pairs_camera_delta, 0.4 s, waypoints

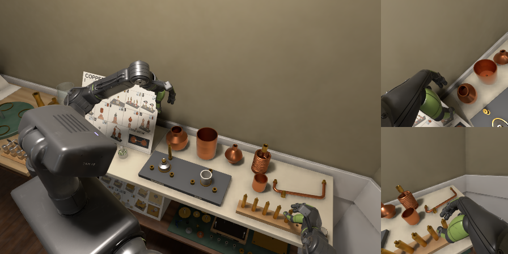R 348 292 901, -38 7 92, 87 -33 38, 23, tips 15 28 124, 23 66 125, 6 66 126, -10 40 66, -21 39 59. L -102 -88 1058, -1 74 67, -53 56 -63, 58, tips 15 -10 124, 23 -83 126, 6 -83 125, -10 -40 66, -21 -39 60. Base. Camera 909, 1 -74 -67

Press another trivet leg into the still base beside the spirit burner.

R: position x=+1 y=+6 z=+6 rotation rx=+0.0 ry=+0.1 rz=+0.0 grip=-1 thumb thumb_x=+0 thumb_y=+0 thumb_z=+0 index index_x=+0 index_y=+0 index_z=+0 middle middle_x=+0 middle_y=+0 middle_z=+0 ring ring_x=+0 ring_y=+0 ring_z=-1 little little_x=+0 little_y=+0 little_z=+0 | L: position x=+0 y=+0 z=+0 grip=+1 thumb thumb_x=+0 thumb_y=+0 thumb_z=+0 index index_x=+0 index_y=+0 index_z=+0 middle middle_x=+0 middle_y=-1 middle_z=+0 ring ring_x=+0 ring_y=+0 ring_z=-1 little little_x=+0 little_y=+0 little_z=+0
